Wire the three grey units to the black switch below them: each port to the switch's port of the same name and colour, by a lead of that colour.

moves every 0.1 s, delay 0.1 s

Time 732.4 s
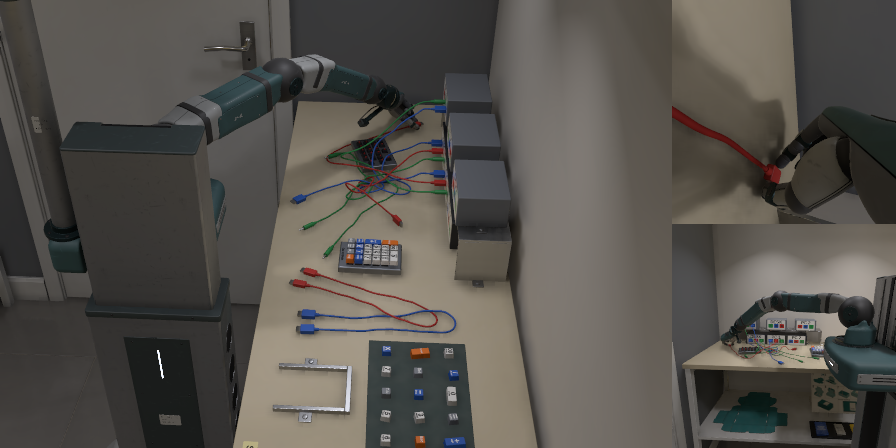C537 R557785758566575500500500600010t514528624i515564625m506544574e472707668

R499503499500494489500t501504500i501495500
R498503498500492485500t500504500i500494500
R498503499500494488500t500502500i500496499
R499502499500497493500t501506498i501493497m500500497
hold
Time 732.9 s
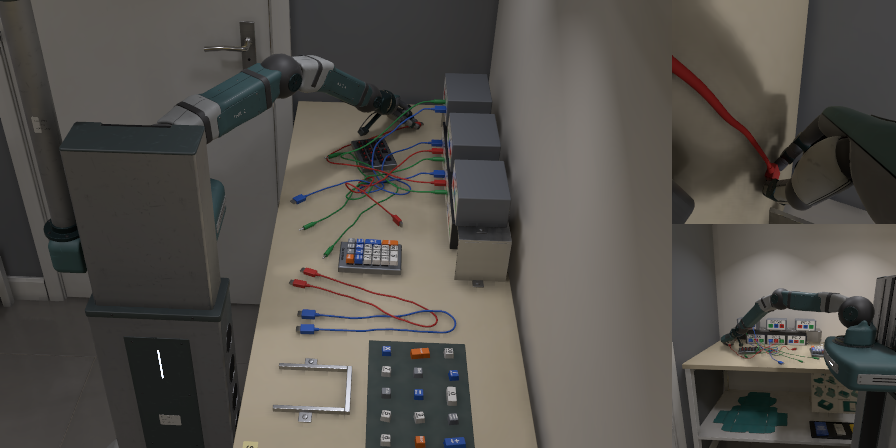C537 R557785758577563506492500600006t515531625i515561626m506544574e471705669

Rt501508498i501491498m500500497
Rt501507499i501493499m500500497
Rt501506499m500500497
Rt501511497i502488496m500500497
R500500500t502517494i503482493m500500497
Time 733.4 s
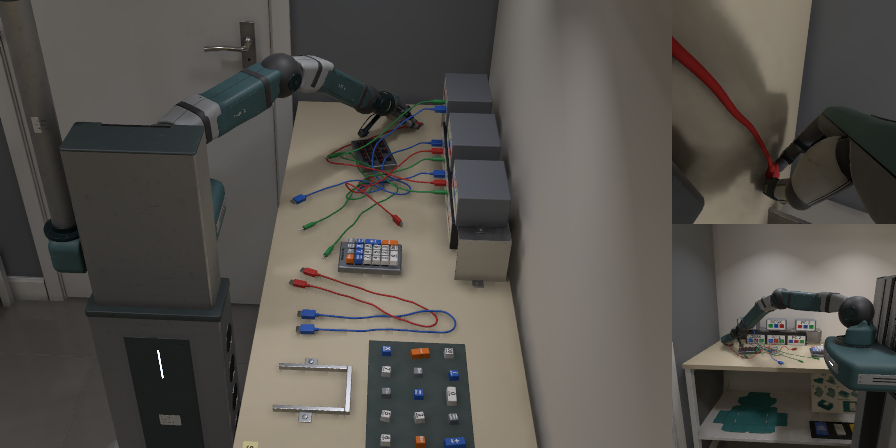C537 R557785758578563507491500600005t515532624i516560626m506544569e471704669

R498495502500500500500t502522492i504478491m500500497
R495488503500499500500t501515495i502485494m500500497
R492480505t501510497i502489496m500500497
R490477505500498500500m500500497
R491479505i502488496m500501498
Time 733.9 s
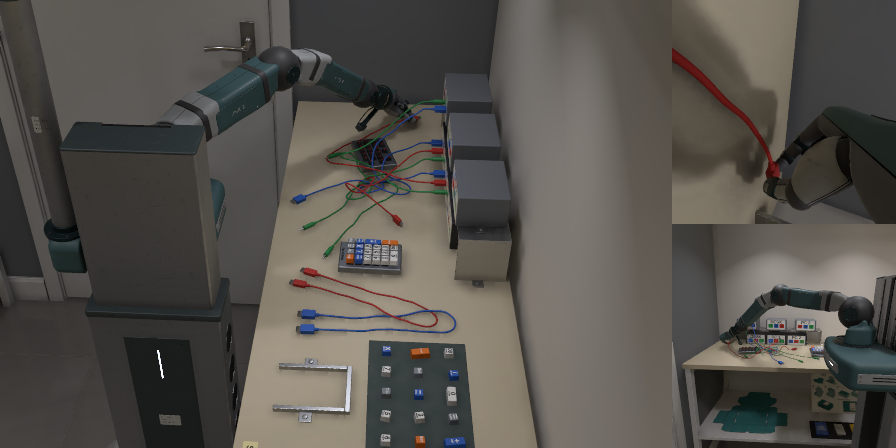C537 R554779759578563508490500599004t515533624i516559626m507544564e470698669

R493484504m500501498
R496491502
hold
R500499500
hold
hold
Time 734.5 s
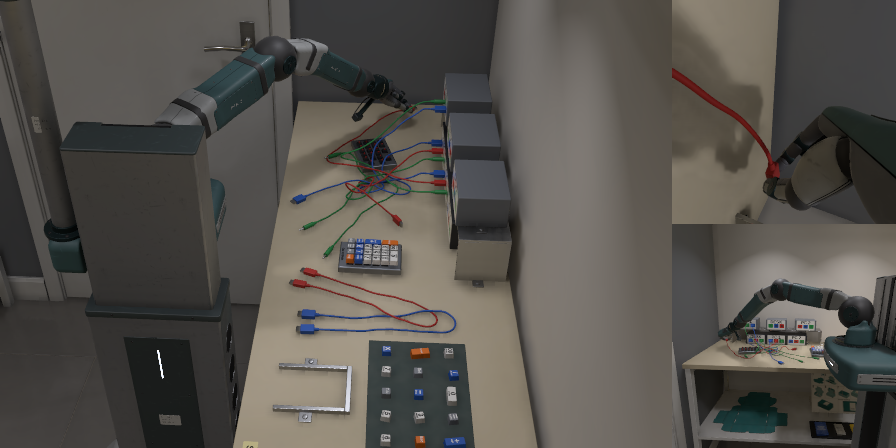C537 R552774760577563509489500599004t515533624i516559626m507545562e469694669

hold
R497494497
R494486493
R491476489
R490470485
R492465480t500512497i502487496
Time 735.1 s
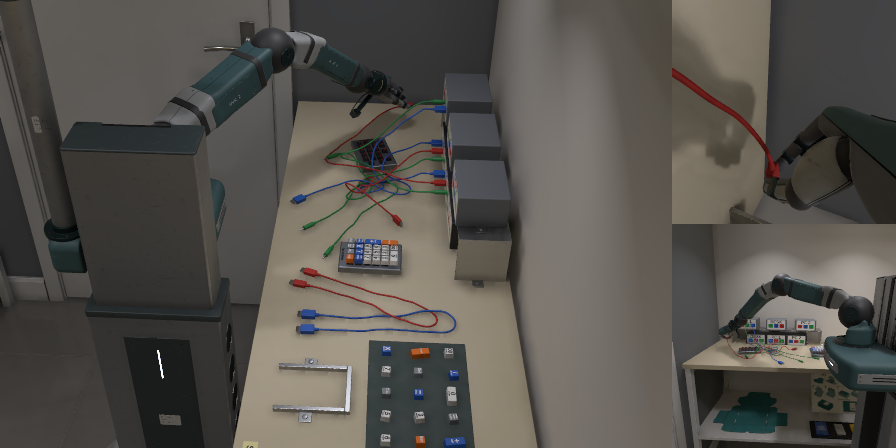C537 R550769758577563509489500599004t515533624i516559626m507545562e467687667

R494464476499501500500
R497466474499502500500t501514496i503485495
R499470475500502501500t501516494i503482493
R500476479500502501500t501518494i503480492
R500483485500502500500t501516495i503482493
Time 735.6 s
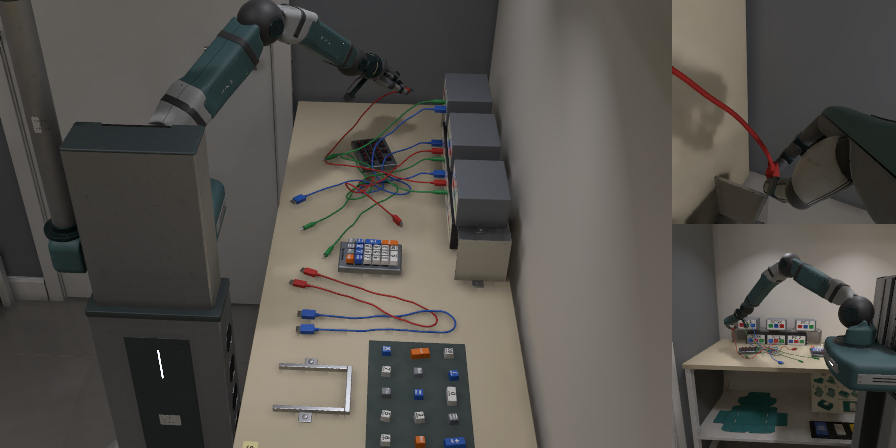C537 R547752747578562507491500600004t515534624i516559626m507545562e463668659

R501491492t501510497i502488496
R501497497
hold
hold
hold
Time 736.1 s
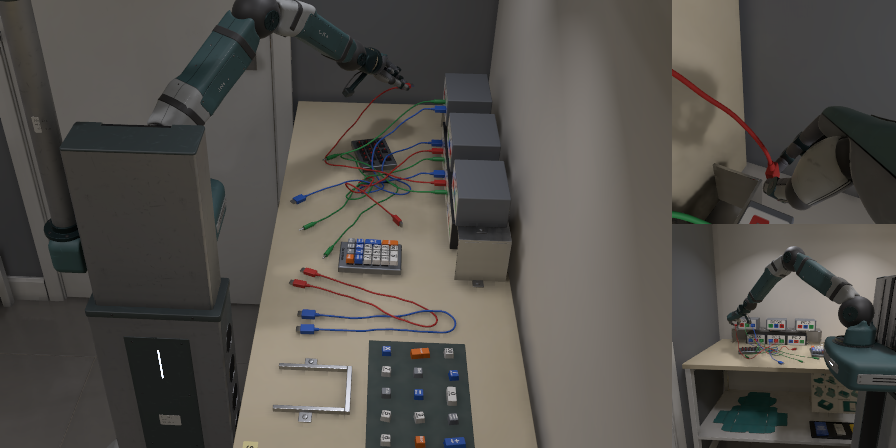C537 R547748743578562506493500600004t515533624i516559626m507545562e461663656

hold
B504500500
B517500500
B531500500
B539500500
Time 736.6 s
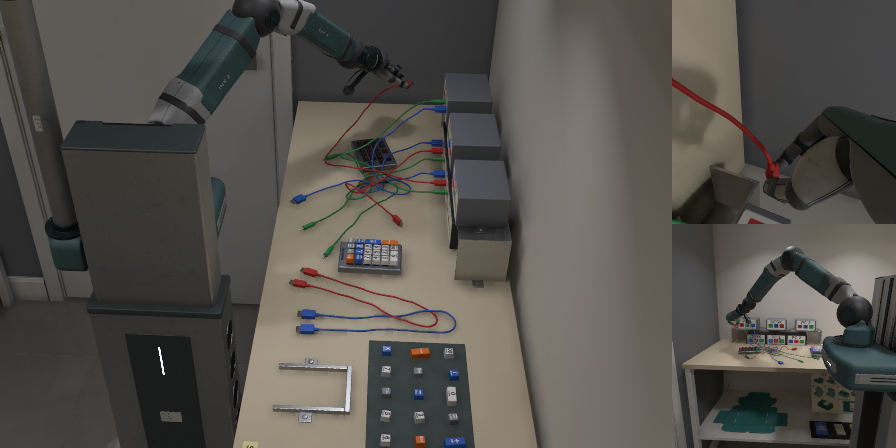C537 R547747748578562506493500600004t515533624i516559626m507545562e462663662

B534500500
B520500500
hold
hold
hold
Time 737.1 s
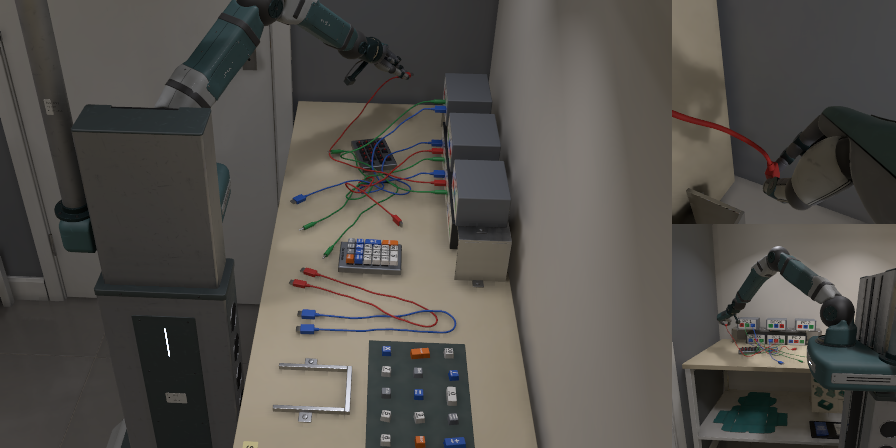C537 R548748758578562506493500600004t515533624i516559626m507545562e462663671

hold
hold
hold
R503500492501502501500
R507501484503505502500
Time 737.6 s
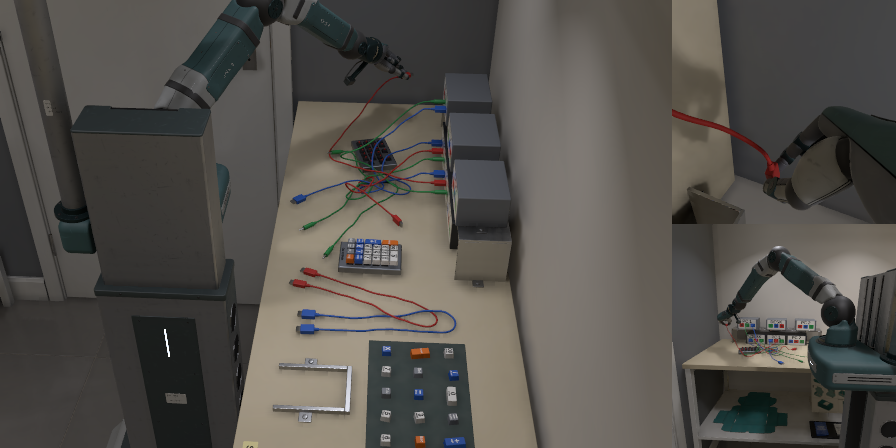C537 R548747758578563506493500600004t515533624i516559626m507545562e462663671

R512501474505507503500
R516502467506509503500
R519504466506510503500
R522506469506509502500
R523507479504507501500
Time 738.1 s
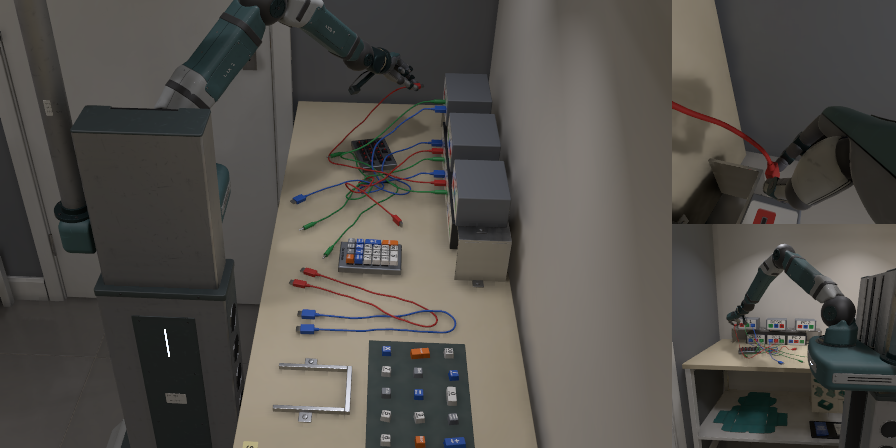C537 R555749743575566501507490599004t515533624i516559626m507545562e464661666

R520507489501504501500
R513504496
hold
R500500499500500499500
hold
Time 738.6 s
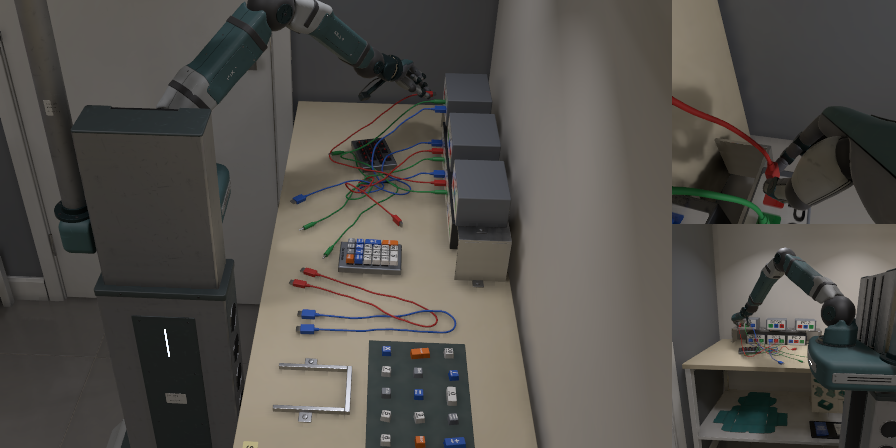C537 R561751739574567498512489599004t515533624i516559626m507545562e468663665

hold
hold
R504499500500501500500
R509500499
R511500499501501499500
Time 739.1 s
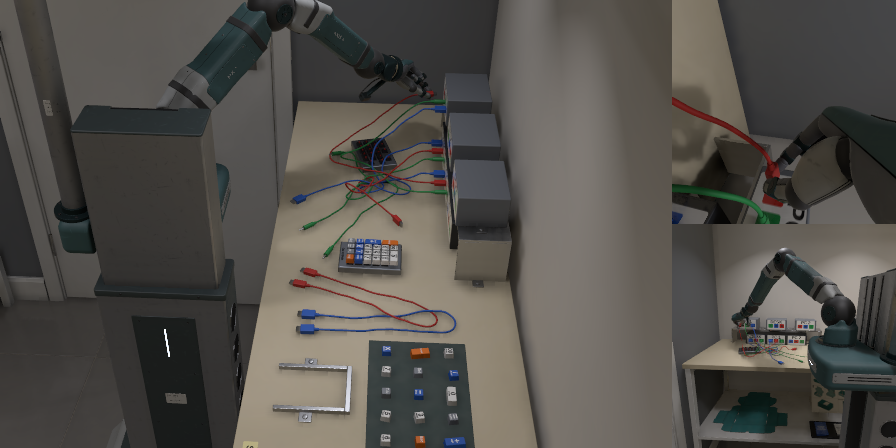C537 R562751739575566498512488599004t515533624i516559626m507545562e468663665

R510500499501501499500
R506500499
hold
R501500500
hold
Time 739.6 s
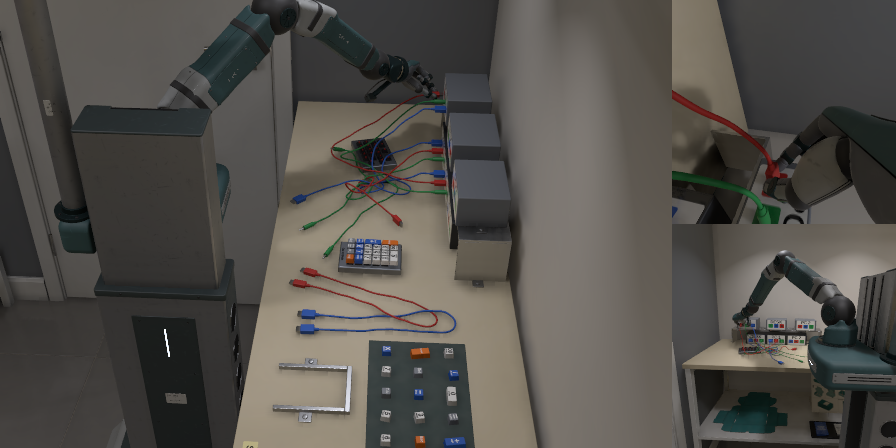C537 R566751739575566498514488598004t515533624i516559626m507545562e470665665

hold
R501499500
R503499500
R504500500500501500500
R504500500
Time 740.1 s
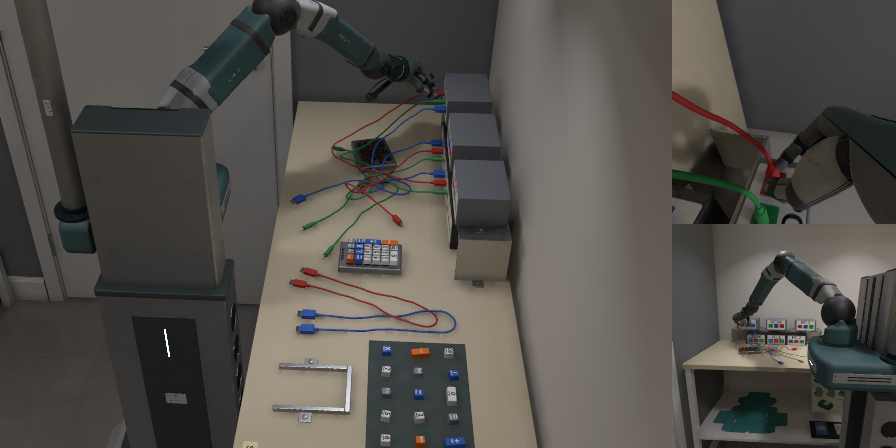C537 R567751739576566498514488598004t515533624i516559626m507545562e471666665

R503500500
R504500500t500513496i503486495
Rt500515495i503484494
Rt500518494i503482493
Rt502520493i503480492
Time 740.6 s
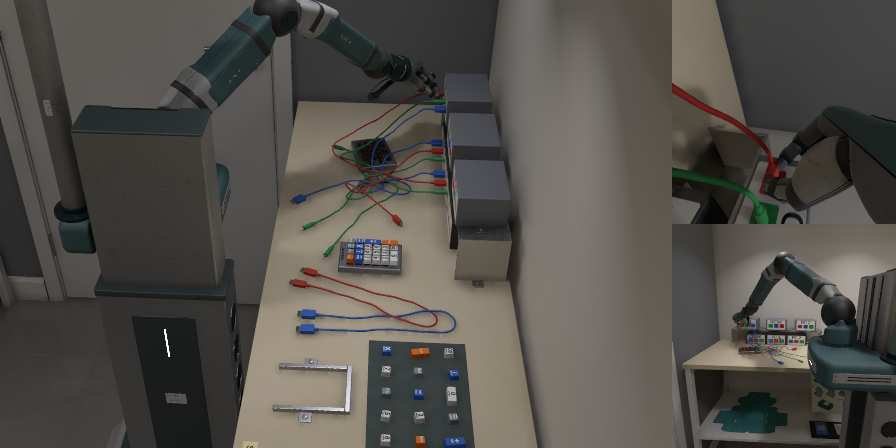C537 R568751739575566497514487598004t515533624i517559626m507545562e471666665

Rt502522492i503478491
Rt503523492i502477490
hold
Rt505523491
Rt506526489i503475488
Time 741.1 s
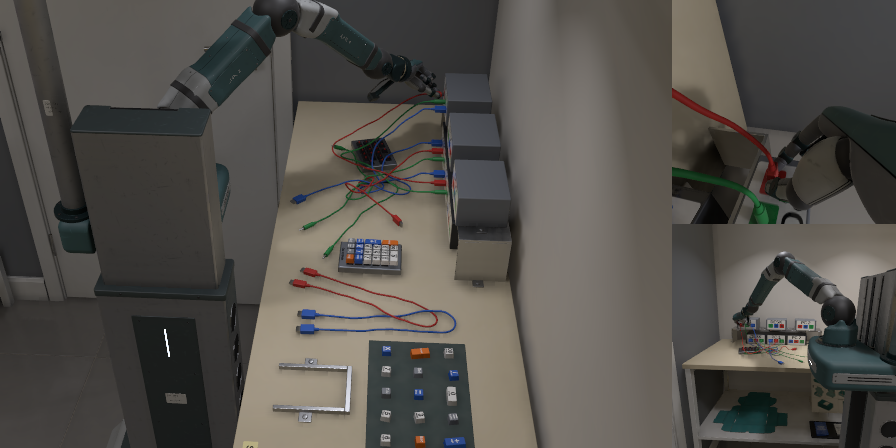C537 R568751739575566497514487598003t513534624i518558626m507545562e471666665

Rt507532485i505469483
Ri505468483
R503501499t506533485
R505501499
R506502499500501500500
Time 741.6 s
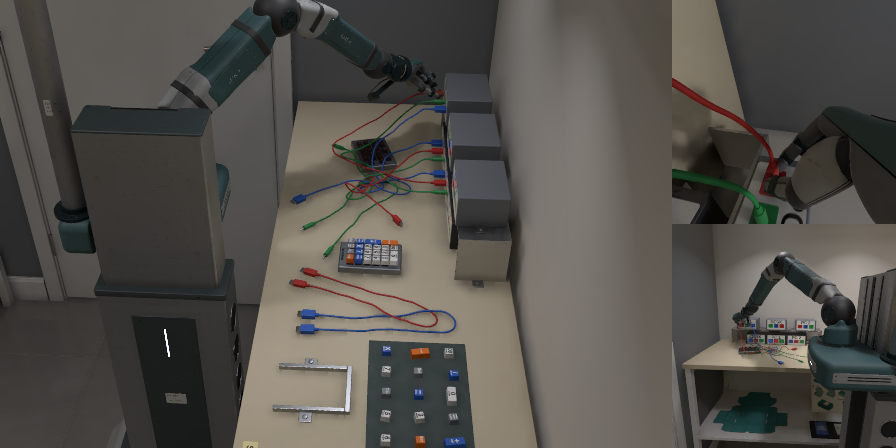C537 R568751739575566497514487598003t516534624i516558625m507545562e471667665

R507502498
hold
hold
R508502498
R511502497500501500500t505538480i508463478
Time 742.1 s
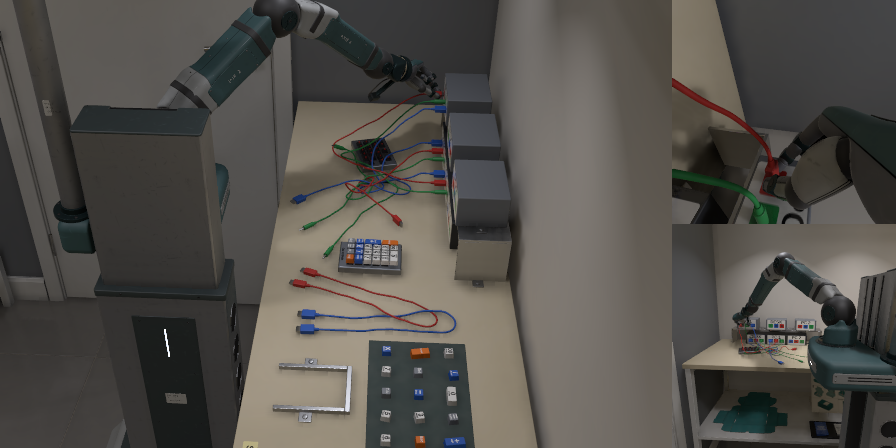C537 R568751739575566497514488598003t517534624i516558625m507545562e472667665

R512502497t504539478i508462476
R513502496i508461475
hold
R511503497
R508503497500501500500
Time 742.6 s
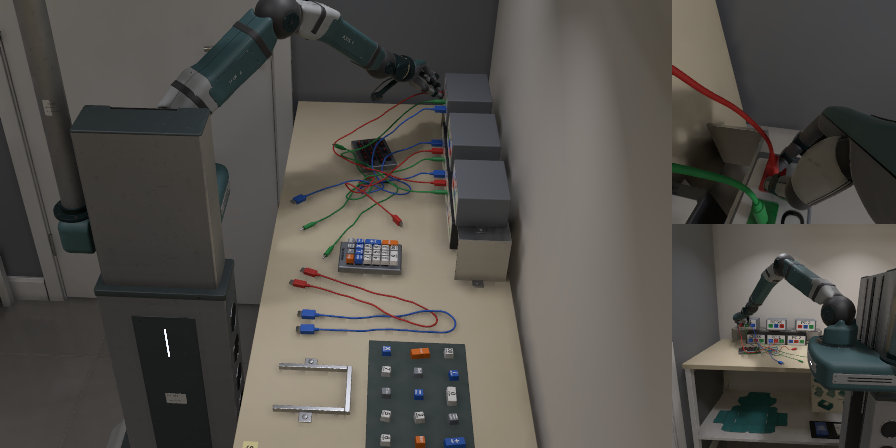C537 R570751739575566497515488598002t515535624i517558625m507545562e472668665

hold
R507502497
R506502497t504530486i506469484
R504501498t501511497i501489496
R501500499500500500500t500499500i500501500
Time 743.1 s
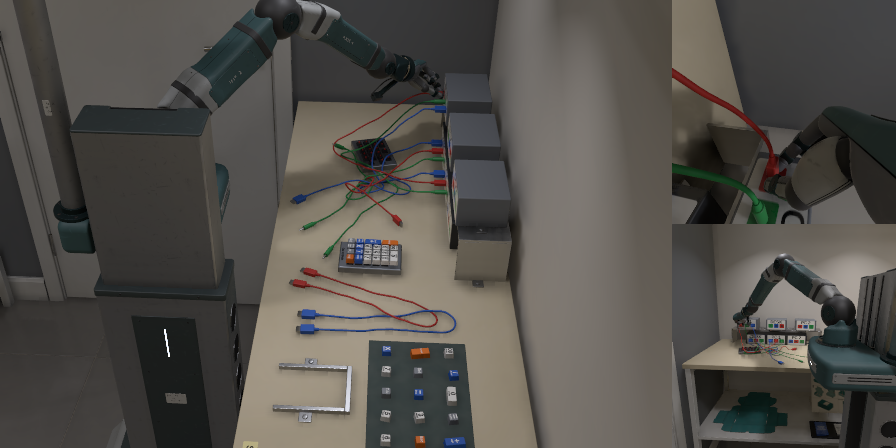C537 R570751739575566497515488598002t515534624i516558625m507545562e472668665

R501499499t500497500i500503500
Rt500495500i500504500
Rt500493500i499507500m500499505
R501500500t500495500i499508500m500499504
Rt500498500i498508500m500498506
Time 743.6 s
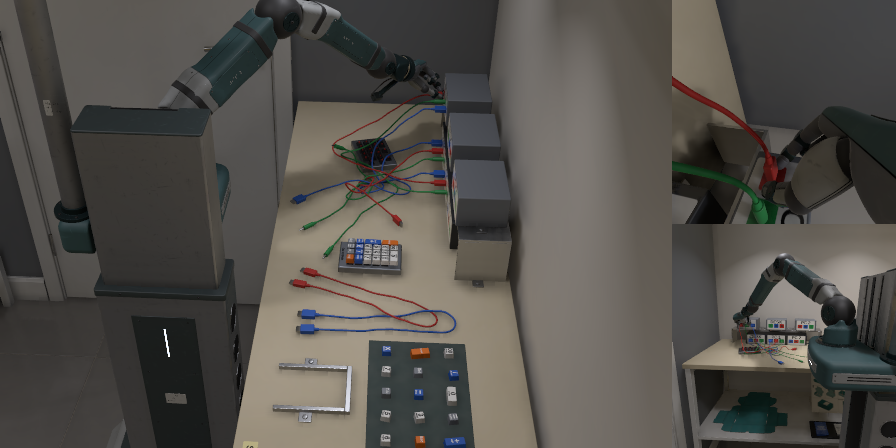C537 R570751739575566497515488598012t515527624i516563625m507544566e472668665

Ri498507500m500497505
Ri498506501
Rm500500502
R501500499m500500502
R497500499m500501502
R492501499500499500500
